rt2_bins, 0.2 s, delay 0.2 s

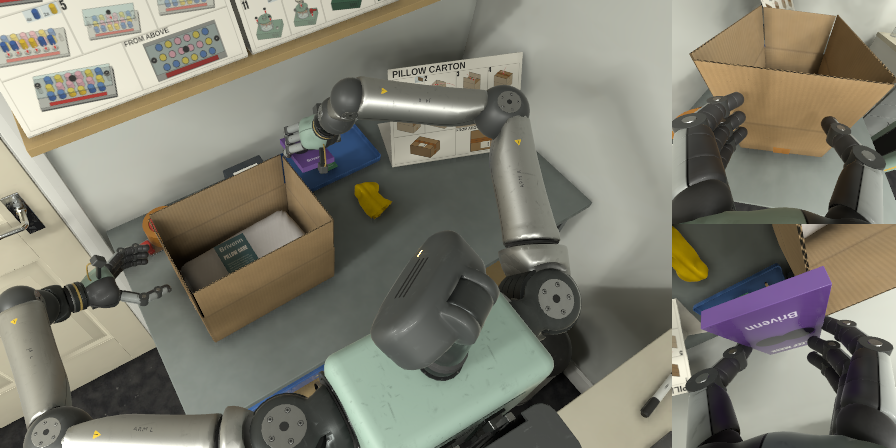R 694 -101 310, 54 5 -84, 22 96 20, 65, tips 0 -47 145, 23 48 147, 0 35 147, -23 36 146. L 585 345 226, 13 -92 -37, -99 -15 1, 89, tips 0 54 145, 23 -53 147, 0 -53 146, -23 -53 147. Camera -99 259 1258, 49 -27 -83, -48 -88 1

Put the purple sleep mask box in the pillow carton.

0 112 164 130 121 135 133 155 128 128 128 128 128 128 128 128 128 128 128 128 128 128 128 128 128 128 73 128 128 128 128 128 128 128 128 128 128 128 128
